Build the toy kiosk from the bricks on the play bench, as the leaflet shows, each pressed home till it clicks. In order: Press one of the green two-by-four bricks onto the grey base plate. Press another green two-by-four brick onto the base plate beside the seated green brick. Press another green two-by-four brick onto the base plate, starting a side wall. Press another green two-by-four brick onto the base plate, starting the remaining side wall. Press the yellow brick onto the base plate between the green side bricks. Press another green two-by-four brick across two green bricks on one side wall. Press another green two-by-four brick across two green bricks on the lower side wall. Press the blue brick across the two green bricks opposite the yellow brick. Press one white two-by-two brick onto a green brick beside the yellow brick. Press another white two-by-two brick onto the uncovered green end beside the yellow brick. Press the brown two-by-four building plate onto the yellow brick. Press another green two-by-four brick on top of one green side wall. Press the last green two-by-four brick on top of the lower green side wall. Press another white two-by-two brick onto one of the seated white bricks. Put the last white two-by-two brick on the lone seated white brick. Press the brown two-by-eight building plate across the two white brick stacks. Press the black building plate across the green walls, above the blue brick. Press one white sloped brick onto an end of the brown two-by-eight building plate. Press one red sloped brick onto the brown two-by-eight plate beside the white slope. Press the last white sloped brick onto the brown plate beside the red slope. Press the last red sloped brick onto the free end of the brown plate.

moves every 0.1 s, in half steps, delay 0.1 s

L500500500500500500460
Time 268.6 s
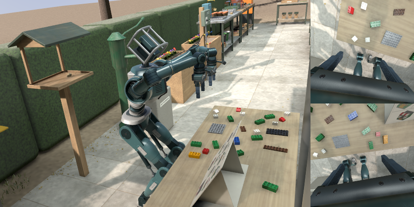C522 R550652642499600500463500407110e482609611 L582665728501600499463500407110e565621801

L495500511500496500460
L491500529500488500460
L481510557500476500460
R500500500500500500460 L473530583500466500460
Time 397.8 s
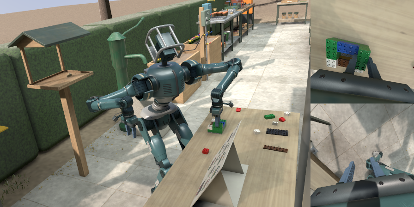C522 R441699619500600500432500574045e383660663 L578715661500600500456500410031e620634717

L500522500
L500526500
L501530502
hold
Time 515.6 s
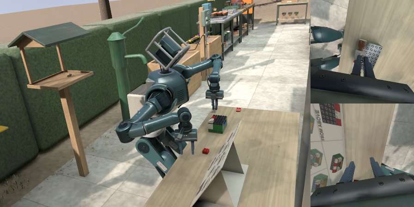C522 R518699560500600500401500516045e444660558 L578698683500600500591500458009e595633756

L499508498
L500502500500500500500
L500500500
hold
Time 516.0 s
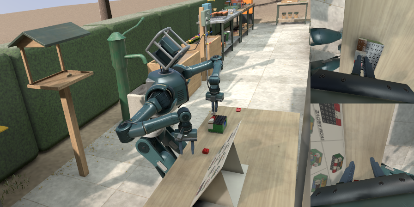C522 R518699560500600500401500516045e444660558 L577700682500600500589500455009e596635755

hold
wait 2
L500516500
L500532500497500500500
L500528500
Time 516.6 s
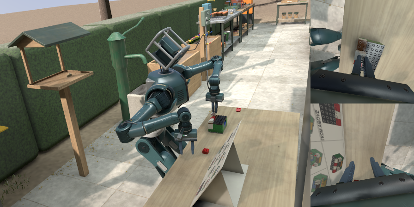C522 R518699560500600500401500516045e444660558 L577702682500600500589500455009e596636754

L499514498
L499506498
hold
hold
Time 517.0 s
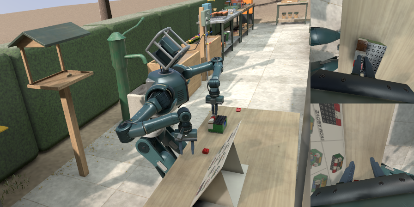C522 R518699560500600500401500516045e444660558 L577705682500600499589500455009e597638754

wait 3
L499502498
L499504498
L499506498
L500506500
L500512500
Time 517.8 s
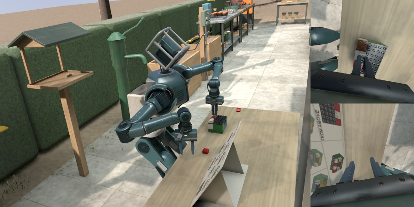C522 R518699560500600500401500516045e444660558 L577706682500600499589500455009e597638754

L500518500
L500522500
L501524502
hold
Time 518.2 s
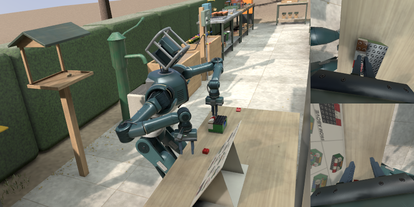C522 R518699560500600500401500516045e444660558 L577707682500600499589499455009e597639754

hold
hold
L501512502
L500502500501500502510
L500500500500500500507
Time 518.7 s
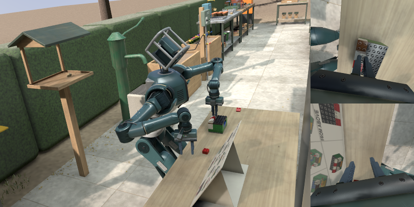C522 R518700560500600500401500516045e444660558 L577707682500600499589499455009e597639754

hold
hold
L501496502501498502500
L505476504501496502500
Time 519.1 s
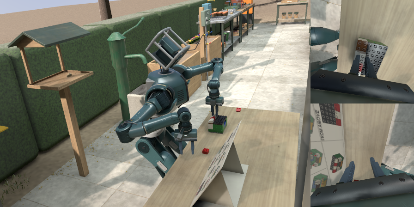C522 R518699560500600500401500516045e444660558 L577707682500600499589499455016e597639754

L512460511500490500500e491474521
L536468538500470500500e477480551
L563486566500450500500
L579504584500438500500
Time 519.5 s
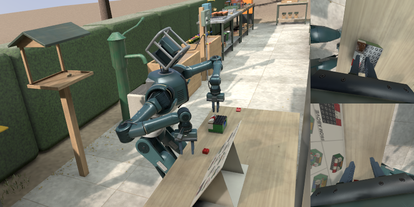C522 R518699560500600500401500516045e444660558 L579702684500600499592500461016e594636759

L583516591502432499500
L586520591503430500500
L586518591503430500500
L585518589502430499500e461506545
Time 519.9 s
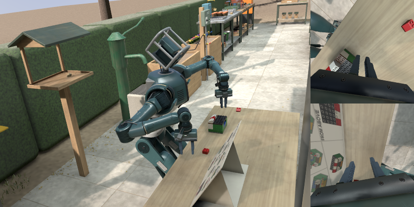C522 R518699560500600500401500516045e444660558 L599703704500600499599500515016e584640778

L585518589502430499500
L588518590502430499500
L585520589502430499500
L578520582502436499500
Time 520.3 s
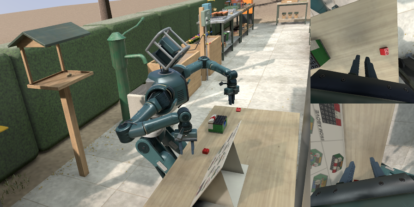C522 R518699560500600500401500516045e444660558 L618707724500600500578501563016e577642786

L568520569502446499500
L547524545502464499500
L526524523502480499500
L511516509
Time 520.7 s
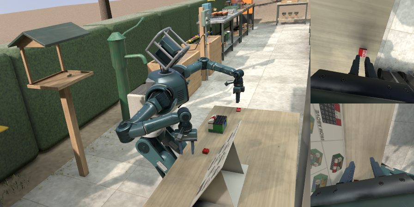C522 R518699560500600500401500516045e444660558 L632712739500600500547500588016e576644787

hold
L499500498500500500500
L499500498
hold
hold
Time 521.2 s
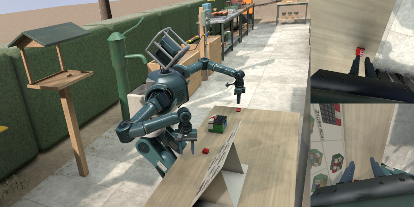C522 R518699560500600500401500516045e444660558 L634714740500600500543500590016e576644786

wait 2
L500522500500502500500
L502544499
L502546499
L500534500
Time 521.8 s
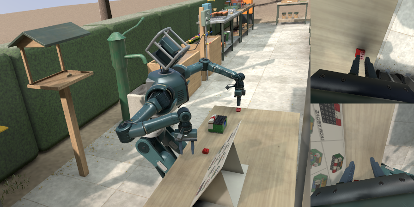C522 R518699560500600500401500516045e444660558 L634720740499600500544500590016e577646786

L499524498
L499518498
L500510500
L501504502499500498484e503494500
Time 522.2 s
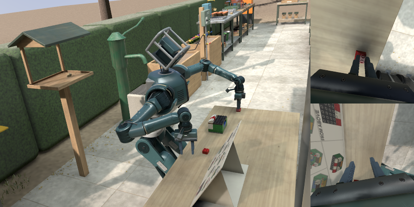C522 R518699560500600500401500516045e444660558 L634725739500600500544500590016e578648785

hold
hold
hold
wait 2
L500480500
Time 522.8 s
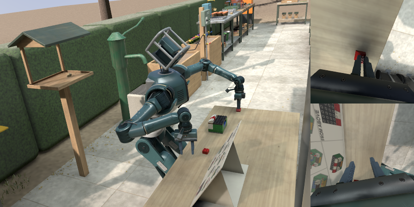C522 R518699560500600500401500516045e444660558 L634725740500600500544500590009e578647785

L496454498500504500500
L481432479500518500500
L460430460501534502500
L439444438501552502500
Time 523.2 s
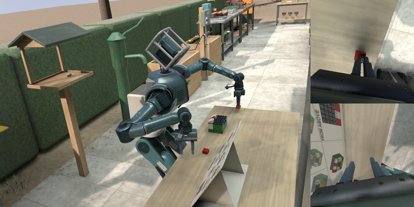C522 R518699560500600500401500516045e444660558 L632716738500600500549500587009e576645786

L422464423498568501500
L414474416498574501500
L413474414498576501500e519484479
L413474414500576503500e526480474
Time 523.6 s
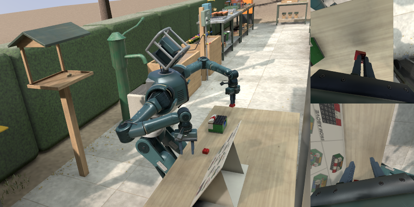C522 R518699560500600500401500516045e444660558 L616707723501600500583499556009e576642786

L413474414500574503500e534482464
L413476414498574501500e538480454
L414476416498574501500
L420480422500568500500
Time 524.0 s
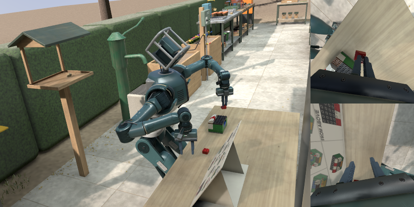C522 R518699560500600500401500516045e444660558 L597701704500600500600500502009e583638778

L430486432498560501500
L451500451500542503500
L472512474500524503500
L489512488
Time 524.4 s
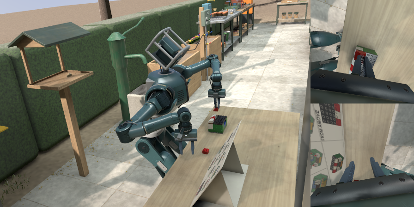C522 R518699560500600500401500516045e444660558 L582698690500600500591500459009e592635764

hold
hold
hold
hold
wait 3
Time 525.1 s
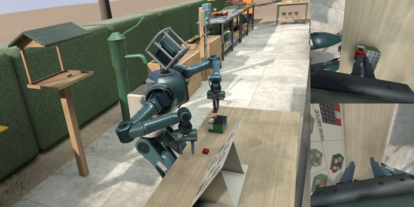C522 R518699560500600500401500516045e444660558 L581700689500600500590500456009e593636763

L500516500
L498532501
L498528501
L500514500
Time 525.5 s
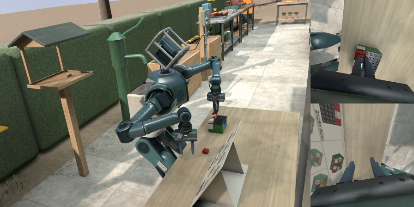C522 R518699560500600500401500516045e444660558 L581704689500600500590500456009e593637762

L500506500
hold
L500500500
hold
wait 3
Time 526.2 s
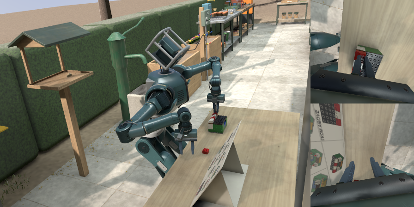C522 R518699560500600500401500516045e444660558 L581705689500600500590500456009e593639762

hold
L499502498
L498504497
L499504498
L500506500
L500512500
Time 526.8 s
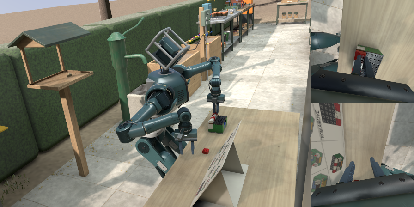C522 R518699560500600500401500516045e444660558 L581706689500600500590500456009e594639762

L500518500
L500522500
L500524500
hold
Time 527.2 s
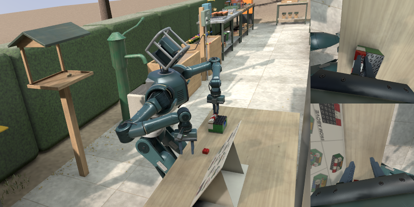C522 R518699560500600500401500516045e444660558 L581707689500600500590500456009e594640762

L500524500498500501500
hold
hold
L500512500
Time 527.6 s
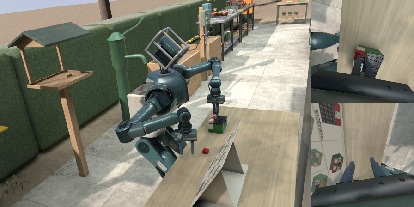C522 R518700560500600500401500516045e444660558 L581707689500600499590499456009e594640762

L500502500501500502510
L500500500500500500507
Le500492503
L500500500
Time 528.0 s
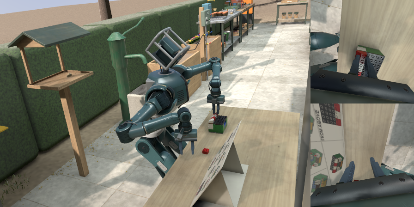C522 R518699560500600500401500516045e444661558 L581707689500600500590500456016e594640762

L500496500500500500529
L502476506500498500500
L505456518500492500500
L516460555500476500500
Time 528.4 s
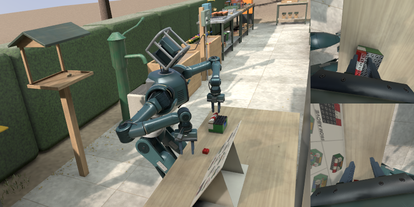C522 R518699560500600500401500516045e444660558 L581704690500600499590500457033e593638763

L524474593501460502500
L525488619501450502500
L520496630500444500500
L511500634502442499500
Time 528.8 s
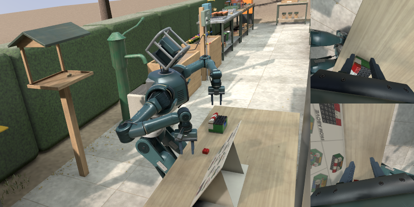C522 R518699560500600500401500516045e444660558 L586699710500600499599500487045e580639782

L505502636503442500500
L495502636503442500500
L488500633502442499500
L481500623502446499500e362540533
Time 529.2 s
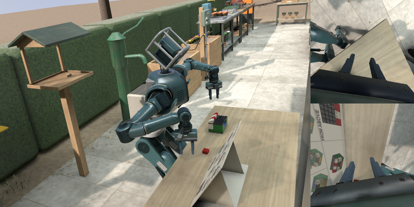C522 R518699560500600500401500516045e444660558 L586699739500600499595500530045e551647802

Re500494500 L478500608503454500500e384540516
L481500581503466500500
L485502555501476502500
L492502530501488502500
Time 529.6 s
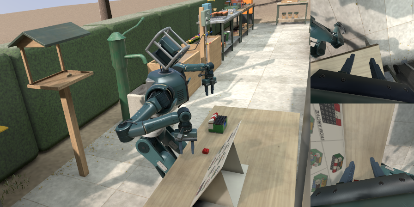C522 R518699560500600500401500516045e444660558 L582699760500600499582500558045e525654807

hold
hold
hold
hold
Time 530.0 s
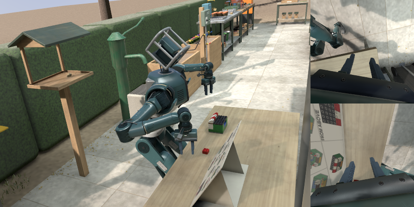C522 R518699560500600500401500516045e444660558 L582699762500600500580500560045e522655807

hold
hold
hold
hold
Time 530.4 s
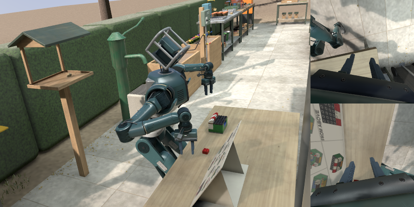C522 R518699560500600500401500516045e444660558 L582699762500600500580500560045e522655807

hold
hold
hold
hold
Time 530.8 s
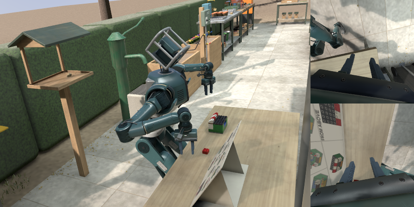C522 R518699560500600500401500516045e444660558 L582699762500600500580500560045e522655807

done
